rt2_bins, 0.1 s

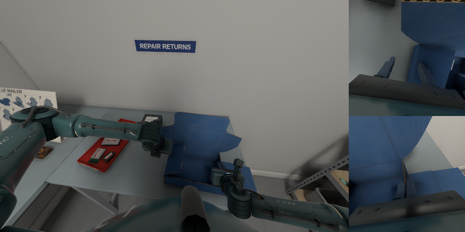R 405 -169 52, 83 -2 -56, -2 -100 0, 2. L 408 102 104, 31 -6 -95, -7 -100 4, 62. Base. Head 7 40. Camera 113 10 579, 76 9 -64, 12 -99 0

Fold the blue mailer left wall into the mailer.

0 128 128 128 128 128 128 255 128 122 126 128 121 129 135 128 128 128 128 128
